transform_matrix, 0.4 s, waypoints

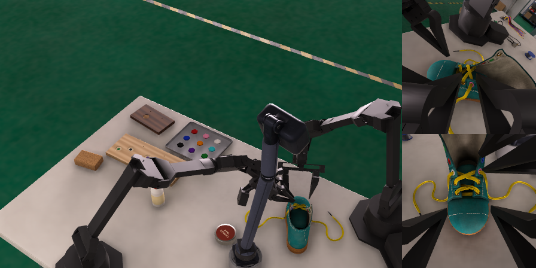R 185 -221 59, -69 22 -69, 30 95 1, 63. L 143 -176 100, -33 -72 -61, -93 15 33, 20. Camera -901 239 1413, 72 -10 -68, -17 -99 -3
right matrix: -0.656 0.298 -0.693 0.185 0.199 0.954 0.222 -0.221 0.728 0.008 -0.686 0.059; gripper: 0.063
left matrix: 0.146 -0.932 -0.330 0.143 -0.681 0.148 -0.717 -0.176 0.718 0.330 -0.613 0.100; gripper: 0.020

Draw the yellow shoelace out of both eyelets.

right matrix: -0.656 0.298 -0.693 0.181 0.199 0.954 0.222 -0.219 0.728 0.008 -0.686 0.048
left matrix: 0.146 -0.932 -0.330 0.140 -0.681 0.148 -0.717 -0.179 0.718 0.330 -0.613 0.094; gripper: 0.014
